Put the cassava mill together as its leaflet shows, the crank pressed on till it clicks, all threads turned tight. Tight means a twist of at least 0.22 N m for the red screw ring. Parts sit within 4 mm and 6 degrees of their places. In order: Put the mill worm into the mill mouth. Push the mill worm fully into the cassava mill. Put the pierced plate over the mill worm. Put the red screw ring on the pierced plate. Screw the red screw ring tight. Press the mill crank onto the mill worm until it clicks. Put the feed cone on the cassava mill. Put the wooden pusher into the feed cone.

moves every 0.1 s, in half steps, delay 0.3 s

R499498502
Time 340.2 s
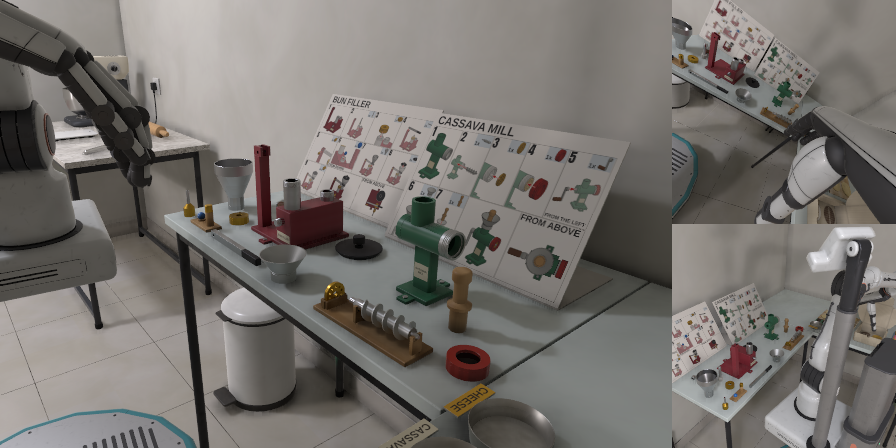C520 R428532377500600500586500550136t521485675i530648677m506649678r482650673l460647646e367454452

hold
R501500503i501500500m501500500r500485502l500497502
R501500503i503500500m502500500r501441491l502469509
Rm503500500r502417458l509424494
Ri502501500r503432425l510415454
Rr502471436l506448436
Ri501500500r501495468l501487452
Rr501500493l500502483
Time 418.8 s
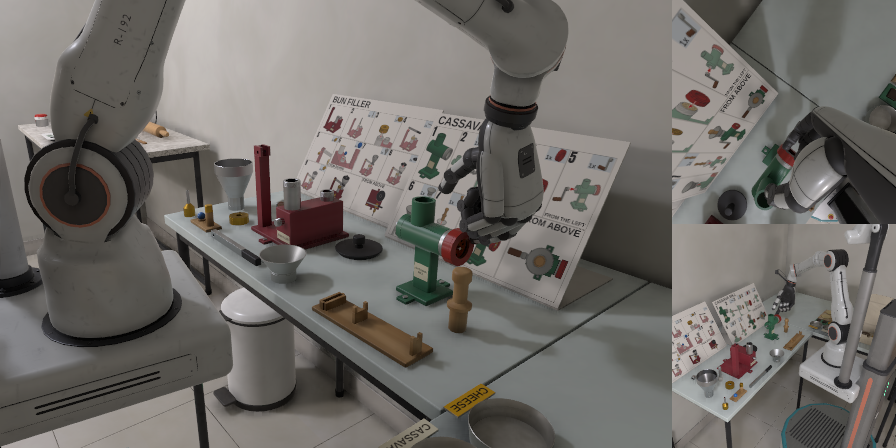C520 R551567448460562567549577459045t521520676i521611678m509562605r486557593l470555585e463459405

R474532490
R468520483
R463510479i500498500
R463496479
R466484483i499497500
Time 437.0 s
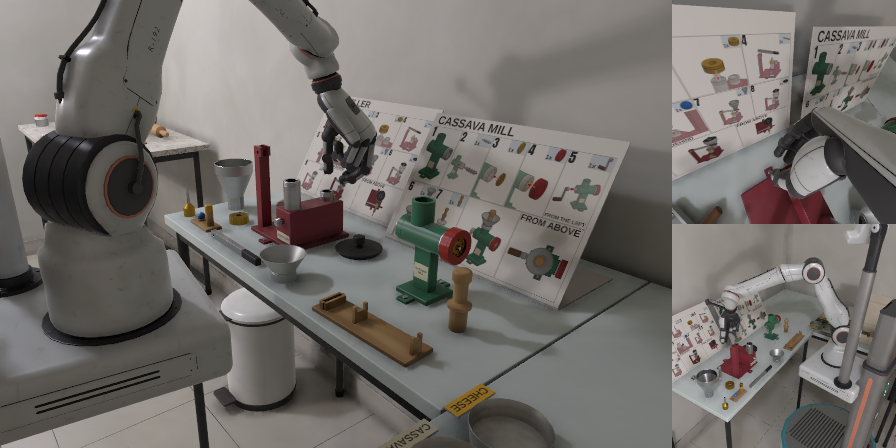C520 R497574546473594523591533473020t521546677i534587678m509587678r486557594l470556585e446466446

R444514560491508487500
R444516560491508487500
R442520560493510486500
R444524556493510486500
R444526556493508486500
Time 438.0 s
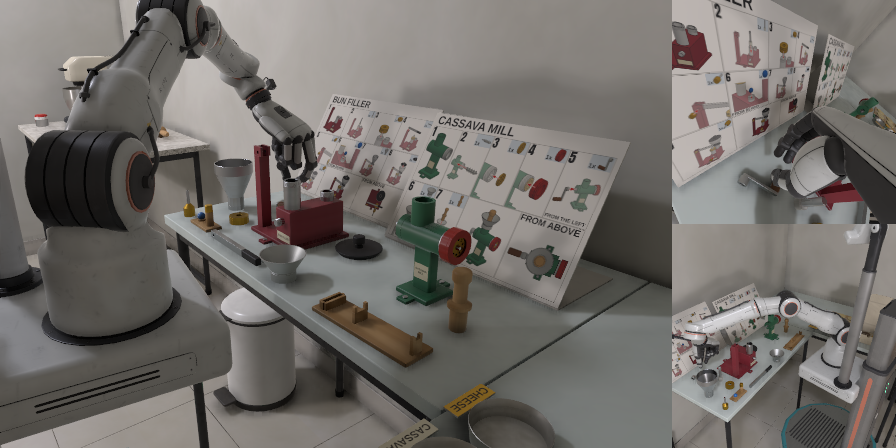C520 R469587577502600509589503454020t521546677i534587678m509587678r486557594l470556585e431501481

hold
R501496498500500500500
hold
hold
R499498497
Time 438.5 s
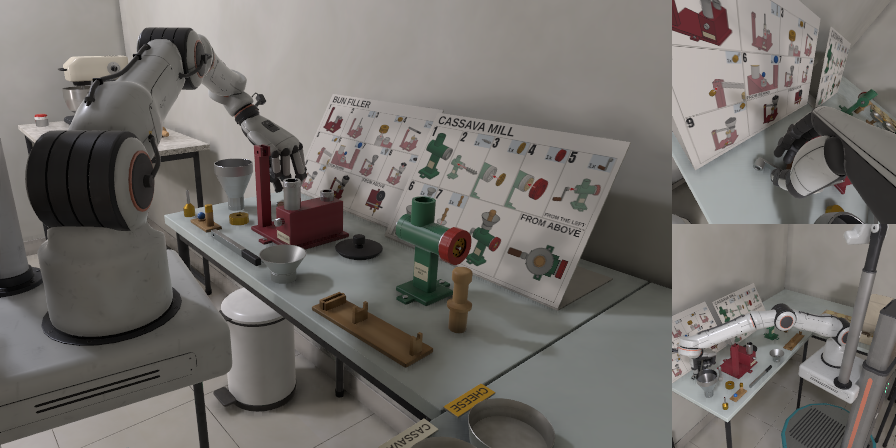C520 R465594581505600508588499452020t521546677i534587678m509587678r486557594l470556585e429509485

hold
hold
R500498496
hold
R502498496
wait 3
R500512496
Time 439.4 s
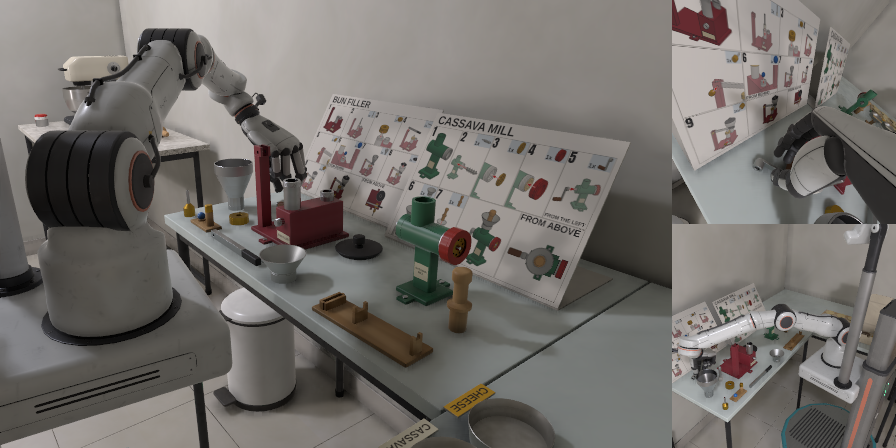C520 R465594580505600508588499452020t521546677i534587678m509587678r486557594l470556585e429509485

R501526494502500501500
R501532494
R502526496
R499514497
R499504497
hold
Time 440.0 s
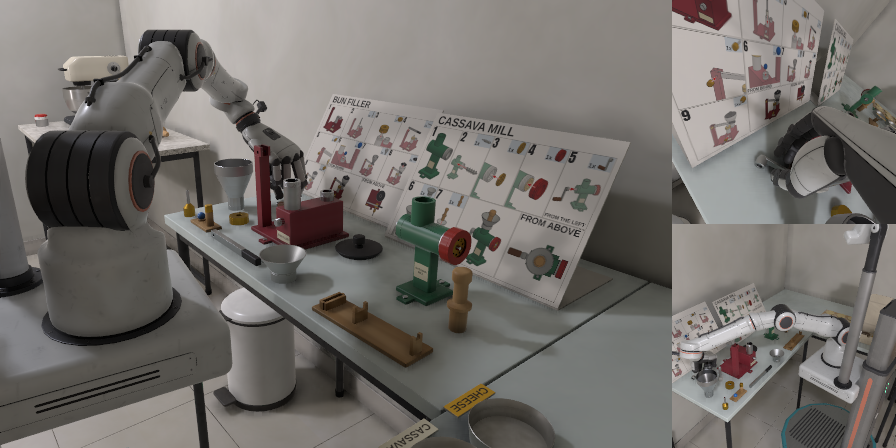C520 R466600580505600509588500452020t521546677i534587678m509587678r486557594l470556585e429510485

hold
R498498499
R496500498t500504500i500497500m500498500
Rt500506500i500495500m500496500
Rt500506500i500494500
Rt500506500i500494500m500496501
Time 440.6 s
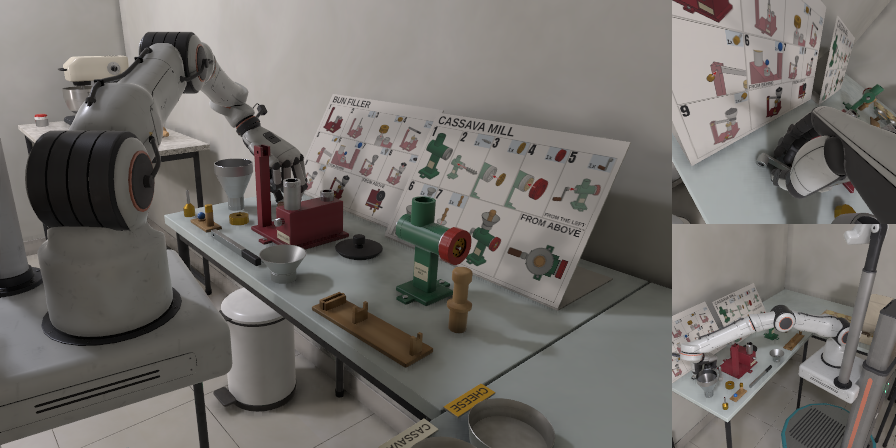C520 R465601580505599509588500452020t521546677i534587678m509587678r486557594l470556585e429511485

Rt500505500i500494500m500496501
Rt500505500i500494500m500495500
Rm500494500
Rt500500499i499499499m500494499
Rt501509497i498494498m500497498
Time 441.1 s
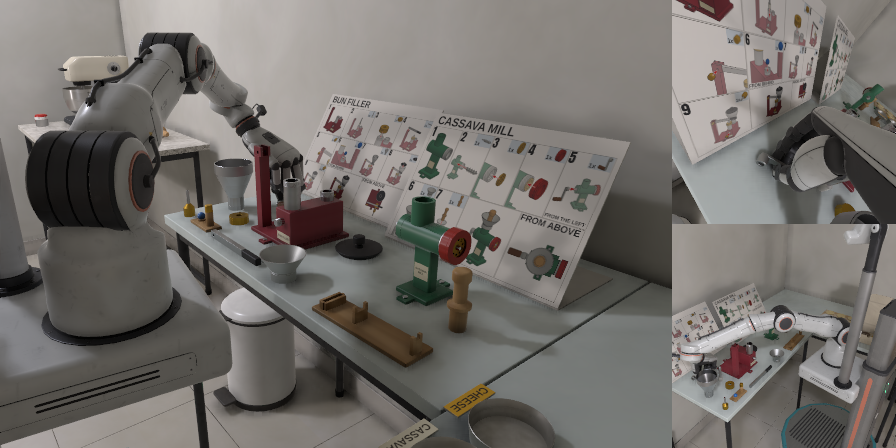C520 R465601580505599509588500452004t521554677i534578679m509581678r486557594l470556585e429511485

Rt502524491i497488496m499492495r500501496l501500497
Rt504537484i496483493m499487492r500500496l501501496
Rt504539483i496481492m499484492r500500496
Rr500500496l501501496
Rt505537484m499485492r500500496
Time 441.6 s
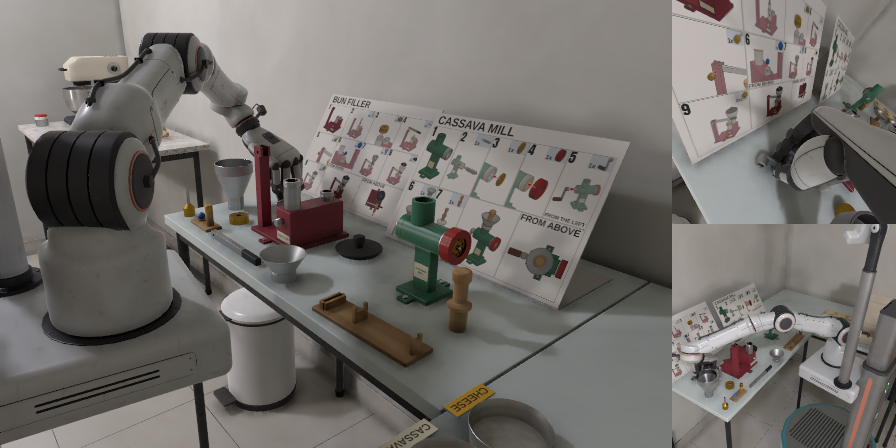C520 R465601580505599509588500452000t521556677i533576679m508577678r486558591l470556583e429511485

Rr500501496l501501497
Rt504537483r500501496l500501497
hold
R501494498503498499500r499501496l500501497
R504478500503496499500
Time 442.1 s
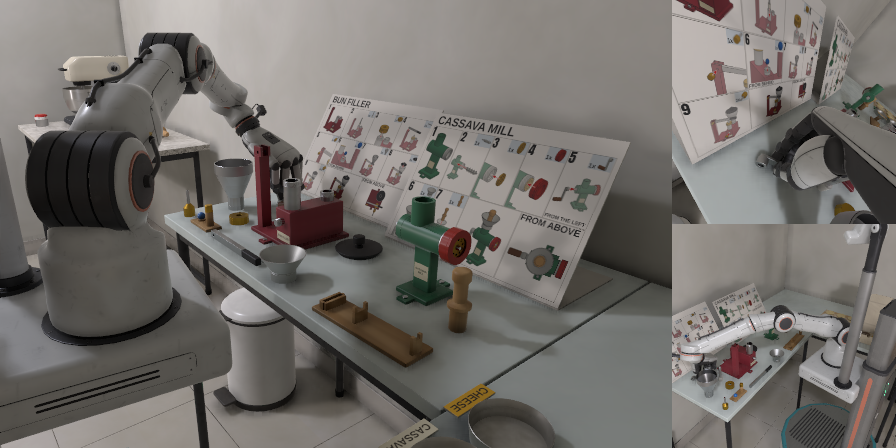C520 R465601580505599509588500452000t522557677i535576678m509577678r486558585l470557577e429511485

R510456502503494497500r499501497l500501497
R522436505507488494500
R531422509510482492500m498484491r500502499
R540414514512476488500
R546412519513472486500
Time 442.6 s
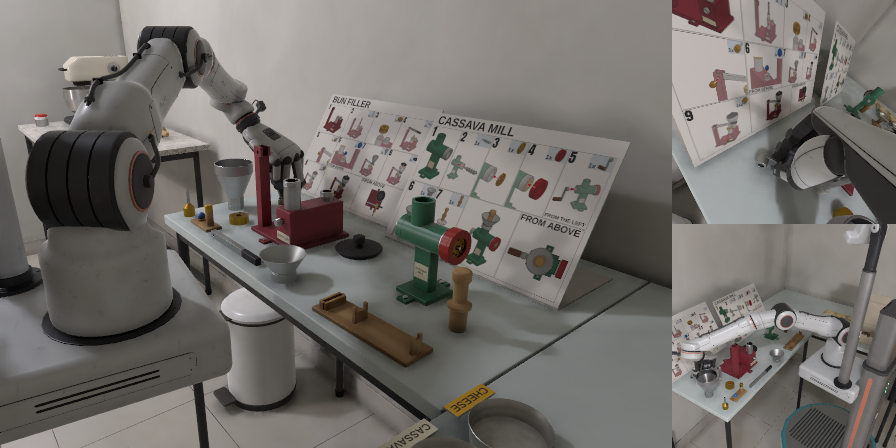C520 R467595581506599511590500456000t522557677i535576678m509578678r486559580l469559573e429504483

R549412522513470486500
R548414524514470484500
R550414525515468482500
R550416525514468484500
R549414527515470482500
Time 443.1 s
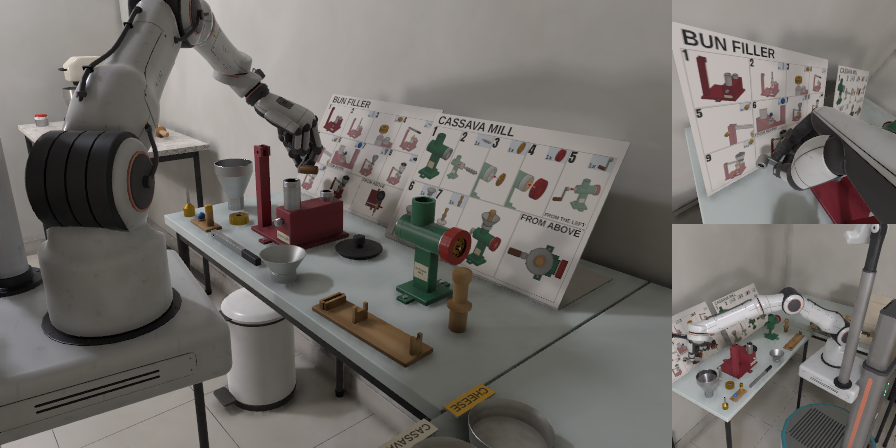C520 R479573587512596524598493479000t521557677i535576678m509578678r486560580l469559572e432487472

R548416526515470482500
R545420522513470482500
R547420521513470482500
R546424521513470482500
R545428518513470482500
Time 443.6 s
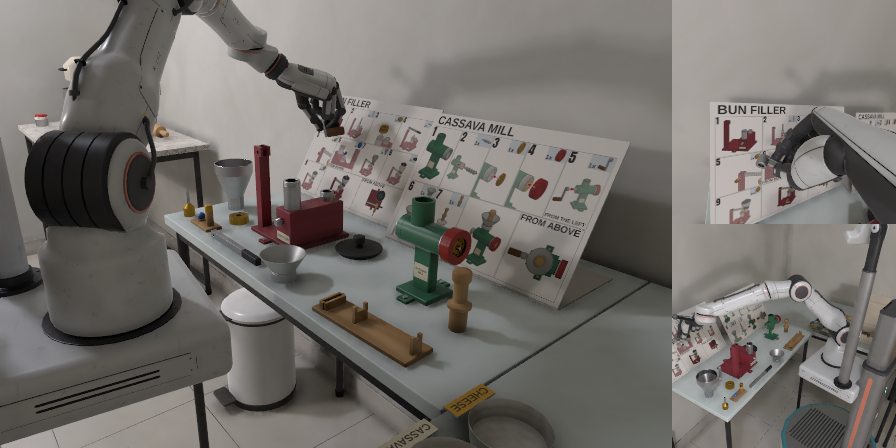C520 R493551596517590540598479507000t521557677i535576678m509578678r486560580l469559572e437477463

R547436517511468481500
R548444515510468483500
R550458511509468484500
R550468507507468484500
R548476500505468485500
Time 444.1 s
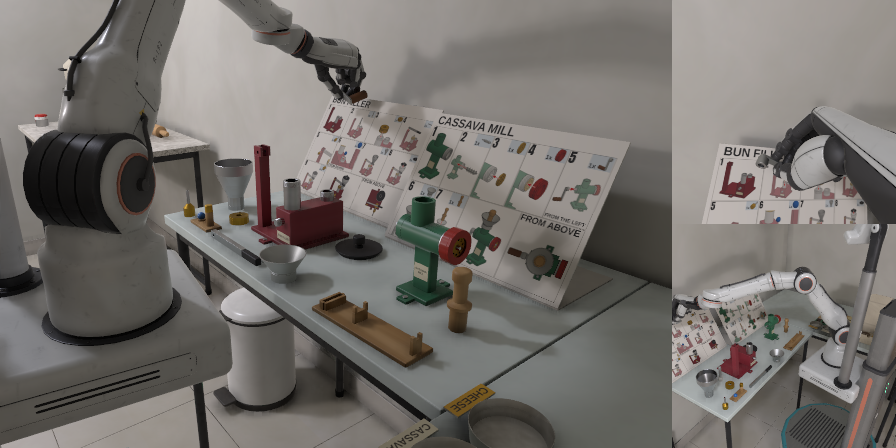C520 R505532603517583553587462532000t521557677i535576678m509578678r486560580l469559572e442472456

R543484493504466486500
R542488484502466486500
R537492475499466487500
R530494467497466488500
R524498456494466489500
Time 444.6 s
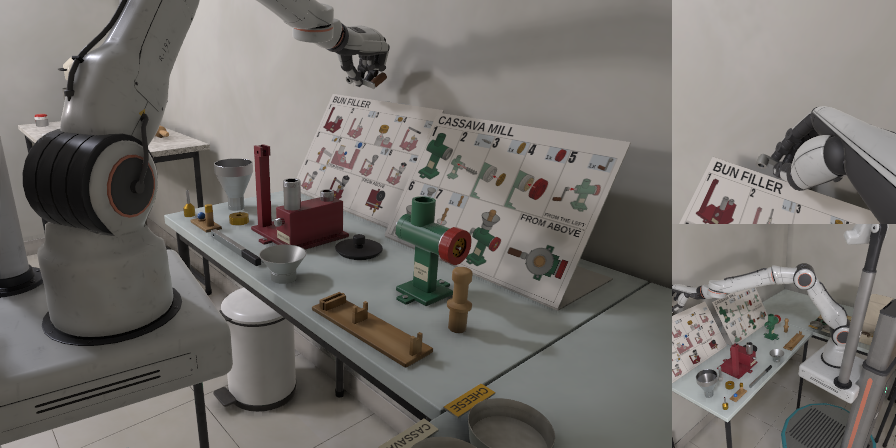C520 R517526604511579560567450554000t521557677i535576678m509578678r486560580l469559572e451471451

R518502446493466492500
R514504440492468494500
R507504459495480498500
R502500486498492499500
hold
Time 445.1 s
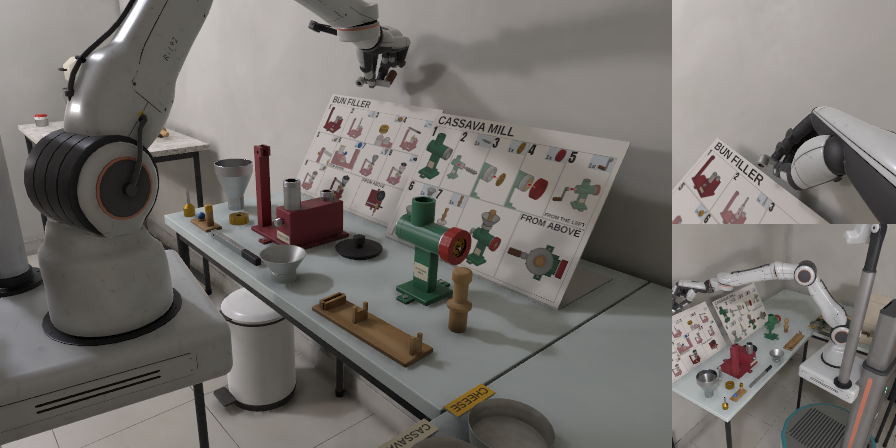C520 R523527593501582557541447575000t521557677i535576678m509578678r486560580l469559572e458469445

hold
R501506463495486498500
R503516429489472495500
R505526410486468496500
R501534410483466499500t505536484r499501499
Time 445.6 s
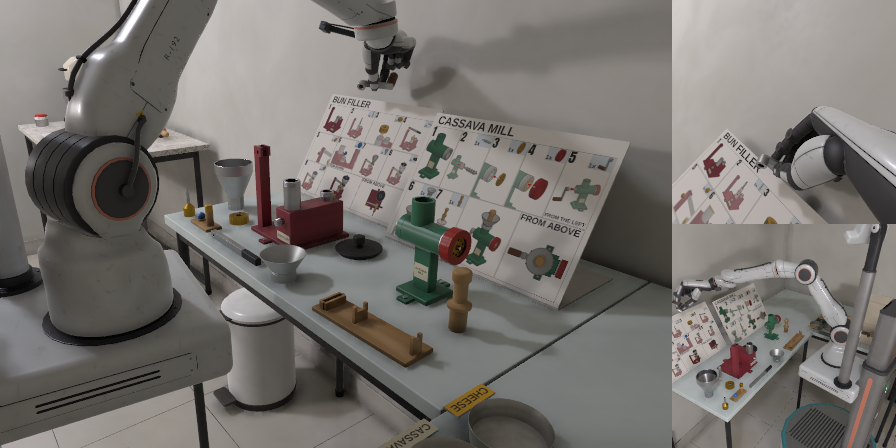C520 R523528589497583556535449579000t521557676i535576678m509578678r486560580l469559572e459469444

R499542410480468500500i494481492
R502548409479468502500
R502552409481470503500
R502554409481470503500i497479491m499485492
R500554408481472503500
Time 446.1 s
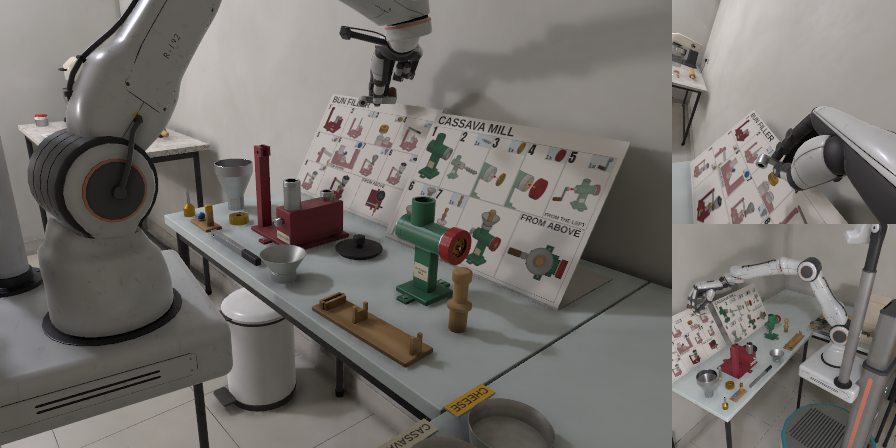C520 R523537566486590541508460591000t521557676i533576679m508577677r485561579l469559572e465469438

R502552409480472504500
R501554410480472506500
R501554410480472506500
R501552410482474505500
R502550409482474505500
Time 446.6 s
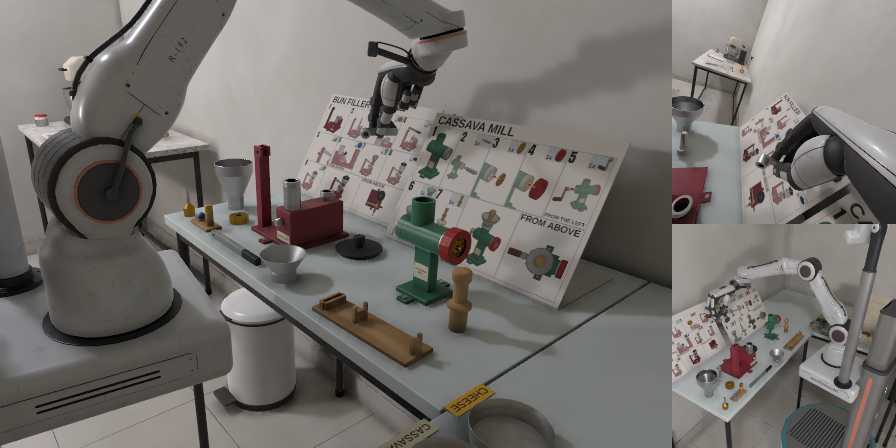C520 R523552541476595521484475596000t521557677i535575678m508578678r485561579l469559572e472472435

R502550409481472507500
R504550409481472509500
R504548409481472509500
R508546409482474510500
R513544407482474510500
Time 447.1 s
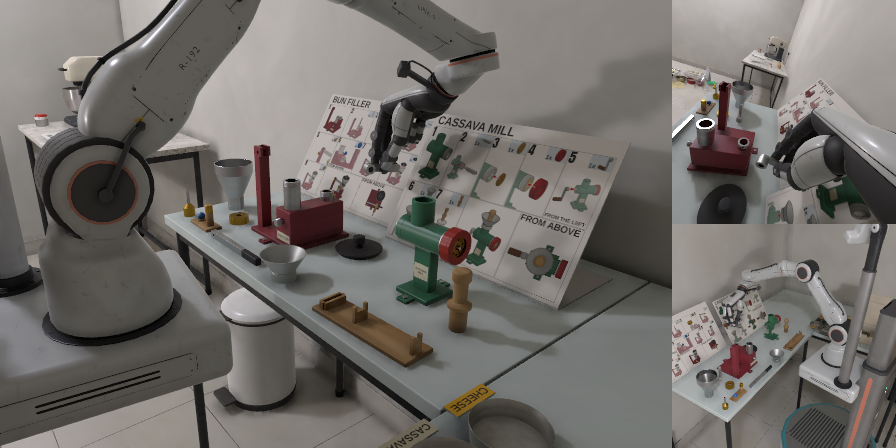C520 R524566516469595499462489592000t521557677i535575678m508578678r485561579l469559572e480477435

R520540408483476508500
R523530416486480507500
R522522427489484506500
R515512456494490504500
R506504481
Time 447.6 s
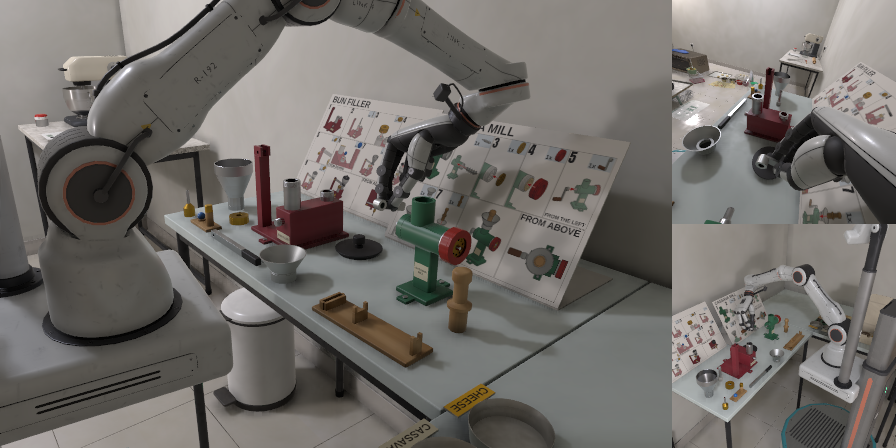C520 R527577490465591477442498582000t521557677i535575678m508578678r485561579l469559572e489486434

R500500496
hold
hold
hold
hold
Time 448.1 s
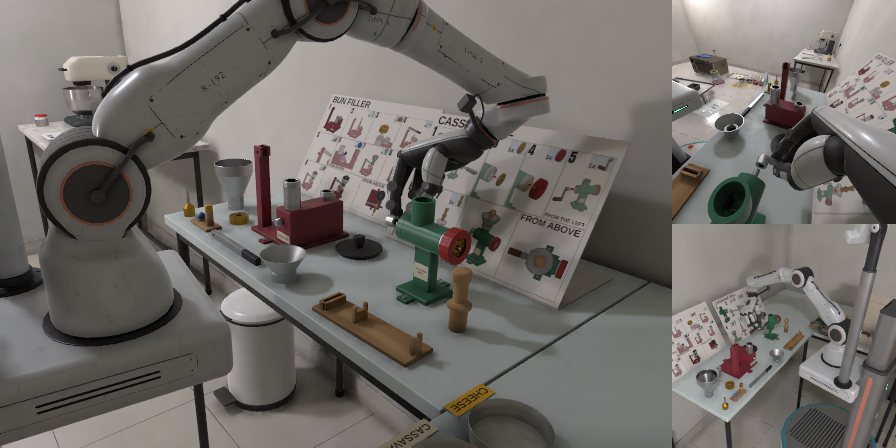C520 R530580482464589472438500578000t521557677i535575678m508578678r485561579l469559572e491488433

hold
R498498499
hold
R498498499
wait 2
R502498495503510503500
R505498489503516508500i494479490
R506498487503514508500
R502500490
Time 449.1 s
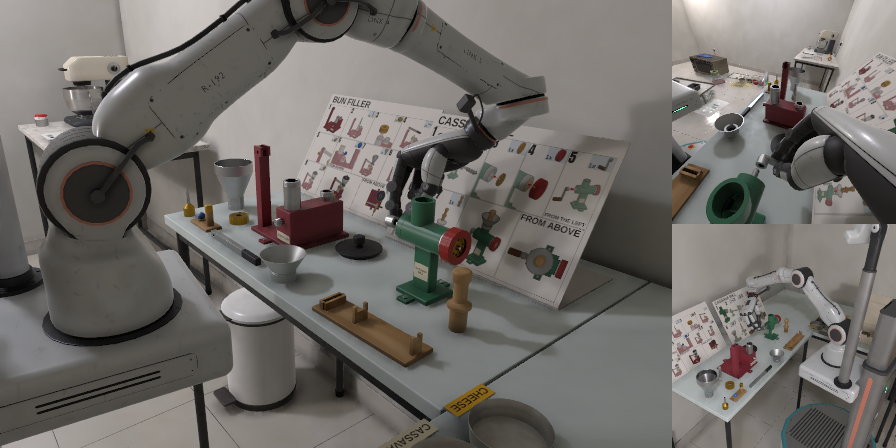C520 R530580483463589473440499580000t521557677i535575678m508578678r485561579l469559572e492488433

hold
hold
hold
hold
hold
R499498497499506497500
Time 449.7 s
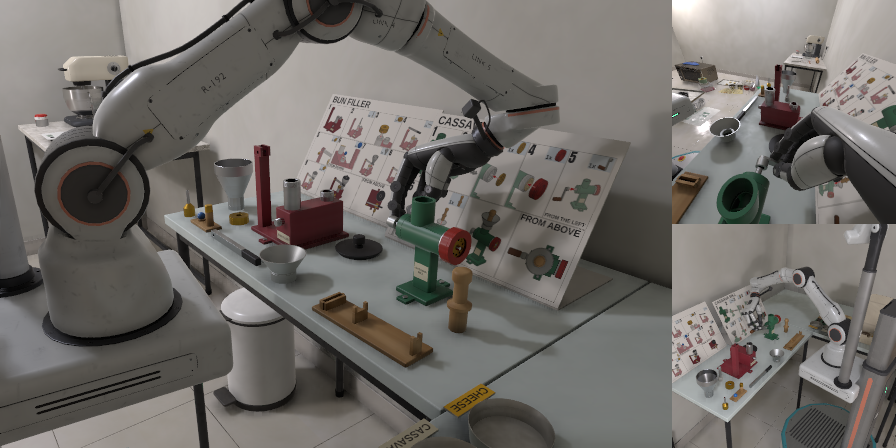C520 R531580481458588477445496583000t521556677i537574678m508578678r485561579l469559572e493489431

R499498497497510497500t506537484i491481491
R500496496
R502498495
R503498493
R503498493
R503496493
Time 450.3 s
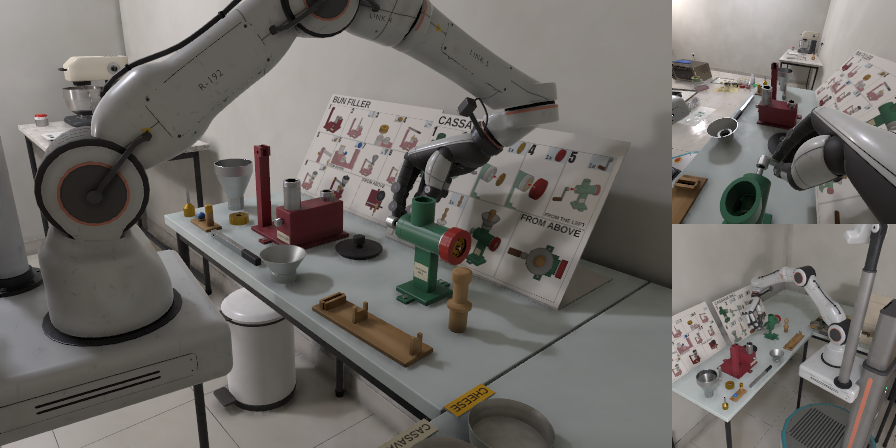C520 R531580480458588477449498586000t520557676i532575678m508578678r485561579l469559572e492487430

R502498495
R502498496
hold
R499498497
hold
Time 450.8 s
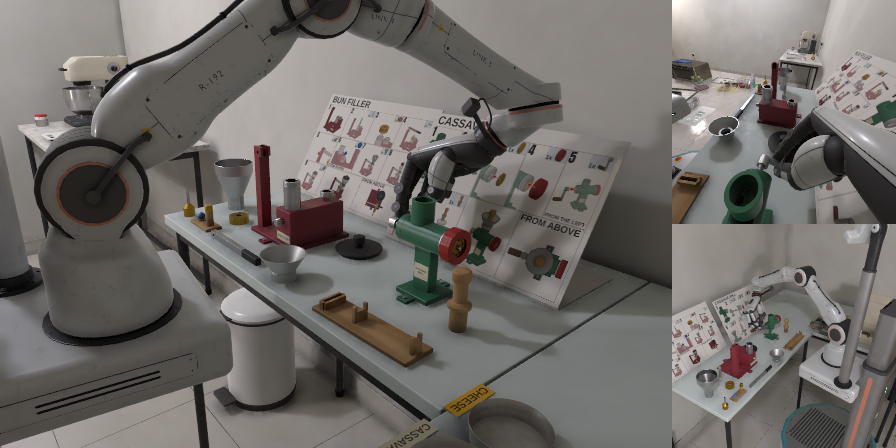C520 R532580479458588477449498586000t520557676i532576678m508578678r485561579l469559572e492487429

hold
R495498502
R490498507
R490498508
R492498507
hold
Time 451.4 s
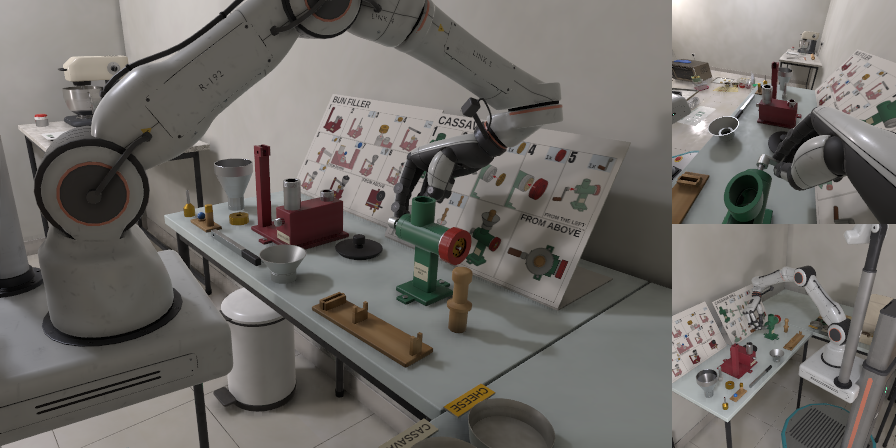C520 R531580480458588477449498586000t520557676i532576678m508578678r485561579l469559572e492487429

hold
hold
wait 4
R500496496501498503500
R501494492500496504500
R503496493500496504500
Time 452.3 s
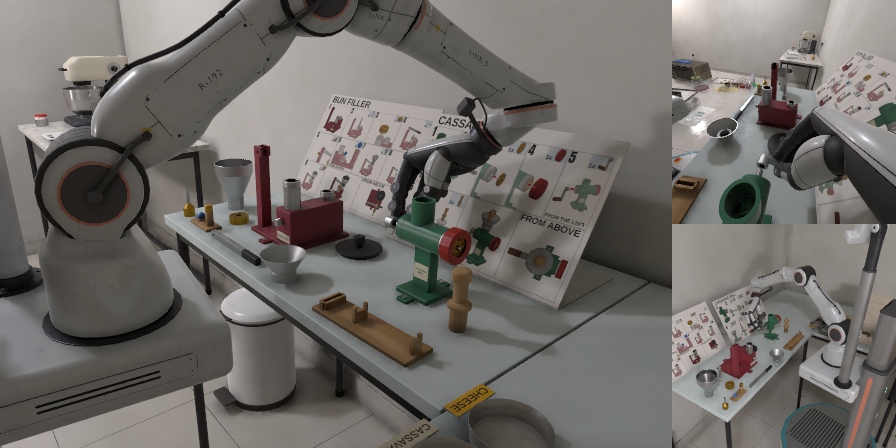C520 R531580481458588477449498586000t520557676i532576678m508578678r485561579l469559572e491487430

R502498495
R502500495
R503498493
R503500493
R503502493
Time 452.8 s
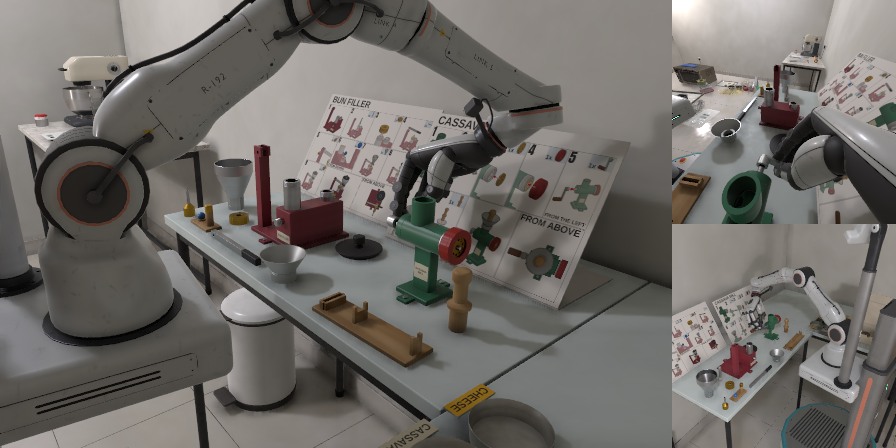C520 R532580480457587476447496585000t520557676i532576678m508578678r485561579l469559572e493489430

hold
R499498497
hold
hold
R500498496
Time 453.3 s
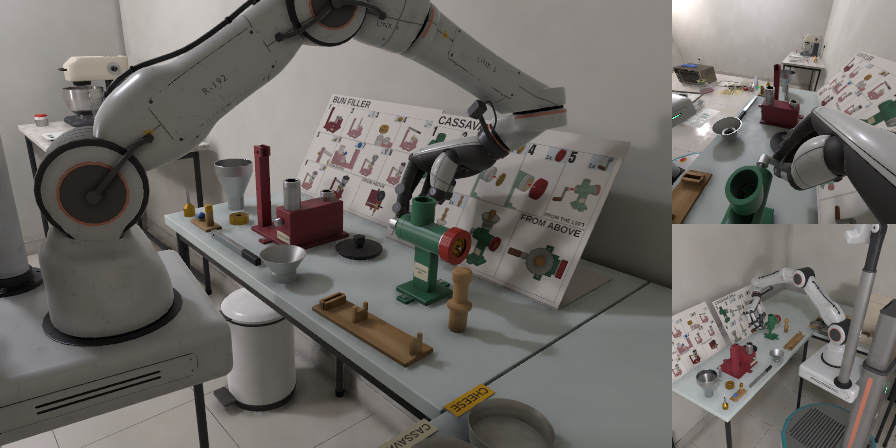C520 R532580479457587476447496585000t520557676i532576678m508578678r485561579l469559572e494489430

R503498493
R504498491502498501500
R503498493502496501500
R502498496502492501500
R499498497503490503500
R497498497503492503500
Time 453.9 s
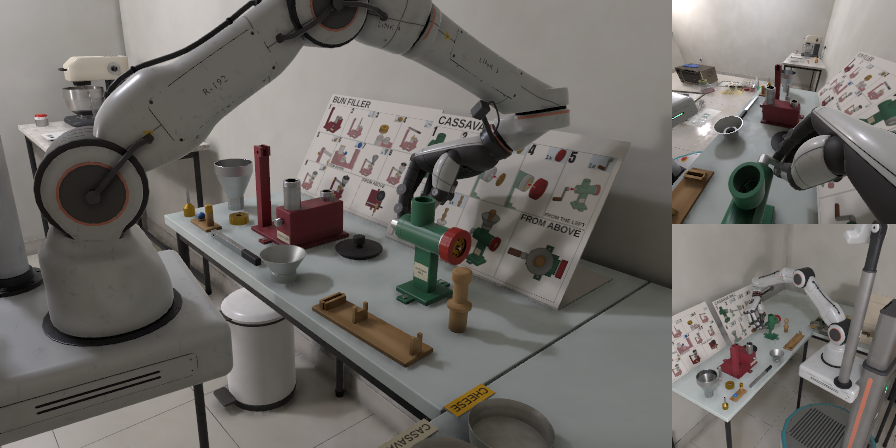C520 R533580477457587476446495584000t520557676i532576678m508578678r485561579l469559572e495490429

R500498496502494501500
hold
R500498496500498500500t507535485
hold
hold
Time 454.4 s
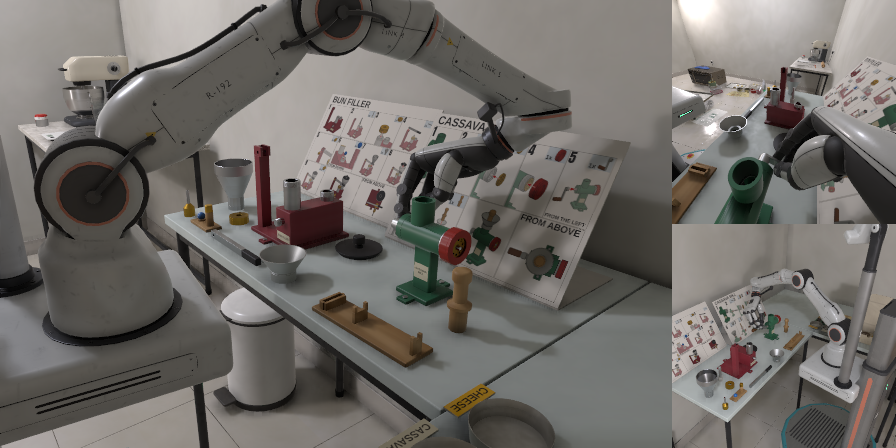C520 R533580477457587475441493580000t520558676i532577679m508578677r485561579l469559572e496492430

R499500497498502499500
R496500498498506499500
R496498500496510498500
R497498501497512497500
R495498502
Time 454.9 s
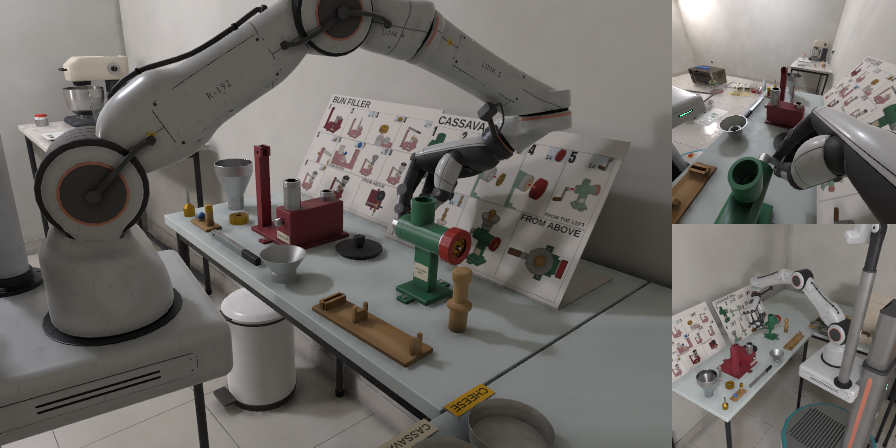C520 R533580477457587475442494581000t520558676i532577679m508578678r485561579l469559572e495492430

R494498504
R496498505
R497498503500502500500
hold
hold
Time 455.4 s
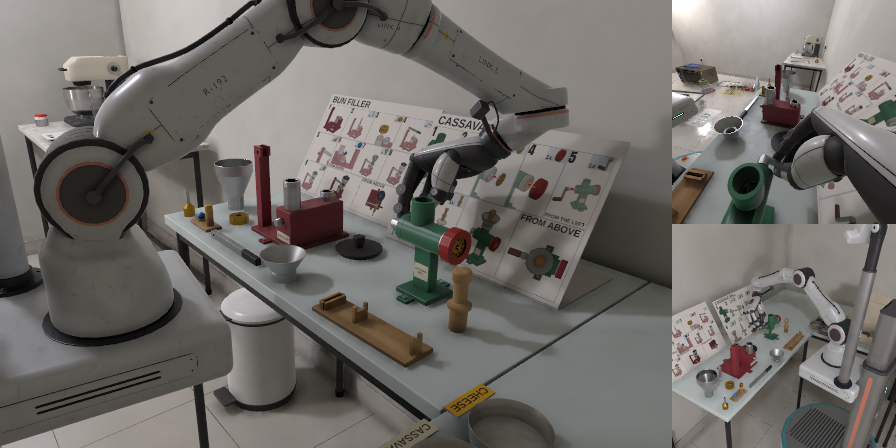C520 R533580478457587476446496584000t520557677i532576678m508578678r485561579l469559572e494490429

R501498498
R502498495t506527489i498484494m500488494
Rt502509497i500494498m500496498
Rt500499500i499500500m499500500l500500501
Rt500499500i499501500m499501500l500500501
Rt500498500i499502500m500501500l501500500
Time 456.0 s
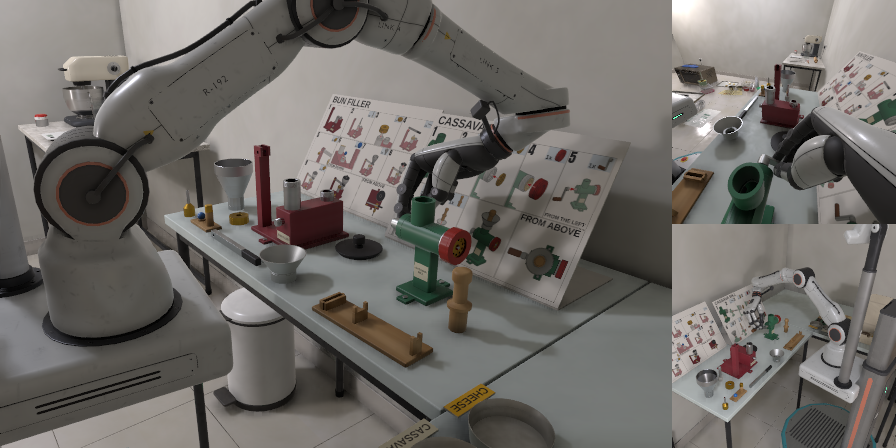C520 R533580477456587477447496584000t520557677i533576679m508578678r485561579l469559572e494490429

Ri499502499m500502499l501500500
Rt500494499i500506499m500505499r500499502l501499501
Rt501492500i501508500m501507500r500500505l500500504
Rt501494500i502506500m501504500r500498505l500499505
Rr500497509l502496506
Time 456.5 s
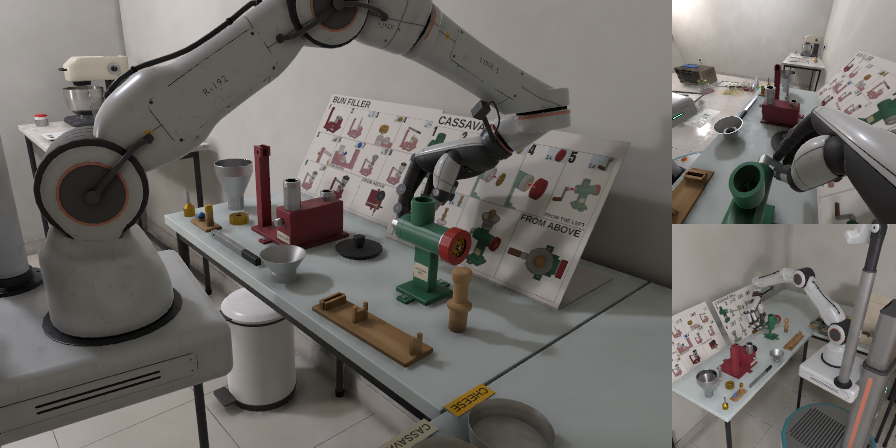C520 R533580477456587477447496585005t520554677i531579678m507581678r485561579l469559572e494490429

R498496499t502498500l501497507
R498476504503500499500r500501505l501499505
R494454508509498500500r500500503l501500503
R470444504519498497500r500500503l501500502
R443454494527498499500
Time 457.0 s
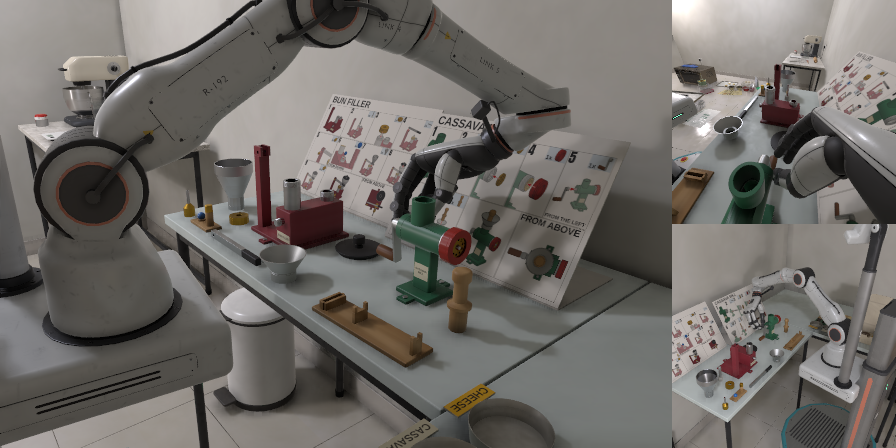C520 R533579478456587477447496585018t520547676i533586678m508586677r486557590l469555582e494489429

R424472479531496499500t500501500r500499501
R416494467536496499500
R412514456536498499500
R413526450535498500500
R415536446535498500500
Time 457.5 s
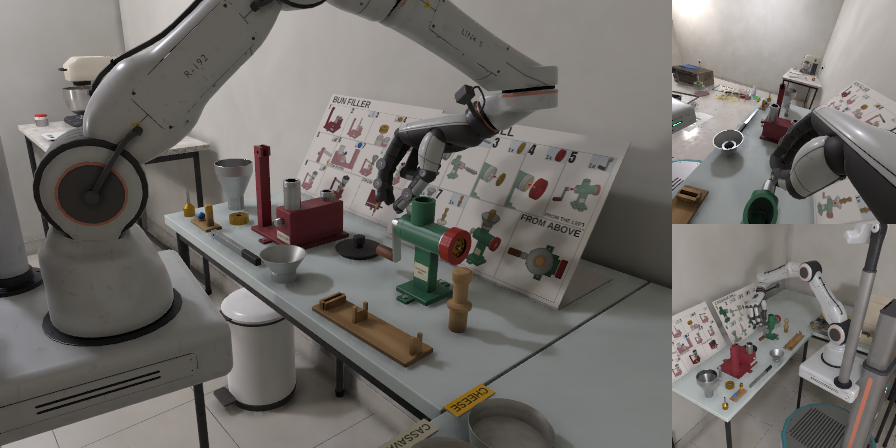C520 R521569477459591495444479580018t522547676i533586678m508586677r486557594l470555584e481473421

R415544444533496500500
R417550450531496499500
R420552458529498500500
R430554471522498499500
R442550483516498498500
